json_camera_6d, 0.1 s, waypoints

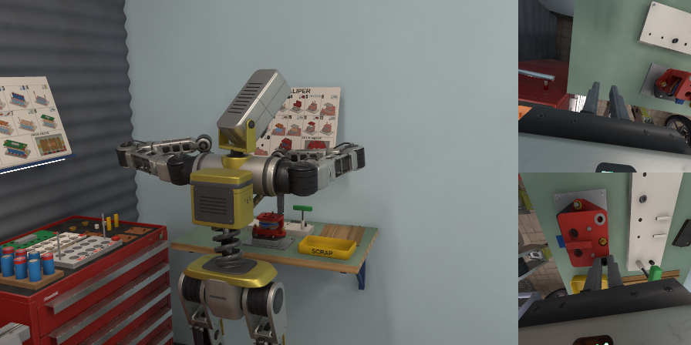R 84 147 1941, 1 98 20, 24 -20 95, 11. L -200 84 1985, 7 95 32, 93 6 -37, 19. Base. Camera 651, -1 -98 -20
{"right": {"position": [0.084, 0.147, 1.941], "rotation": [-0.971, -0.035, 0.236, 0.238, -0.197, 0.951], "gripper": 0.011}, "left": {"position": [-0.200, 0.084, 1.985], "rotation": [0.370, -0.320, 0.872, 0.927, 0.060, -0.371], "gripper": 0.019}, "base": [0.000, 0.000, 0.000]}

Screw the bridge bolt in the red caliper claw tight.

{"right": {"position": [0.085, 0.147, 1.940], "rotation": [-0.974, -0.032, 0.222, 0.224, -0.197, 0.954], "gripper": 0.021}, "left": {"position": [-0.199, 0.085, 1.985], "rotation": [0.358, -0.319, 0.878, 0.932, 0.061, -0.358], "gripper": 0.019}, "base": [0.000, 0.000, -0.001]}
